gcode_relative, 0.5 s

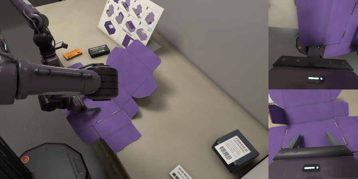R 364 -5 858, 84 6 -54, 7 -100 0, 90. L 267 220 841, 3 -34 -94, 10 -93 34, 0. Base. Camera 198 -618 1665, 35 55 -76, 87 -48 6

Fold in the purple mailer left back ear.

T2 G91 G1 X21.0 Y6.2 Z-0.5 A0.2 B-0.2 C-2.9 S0.0
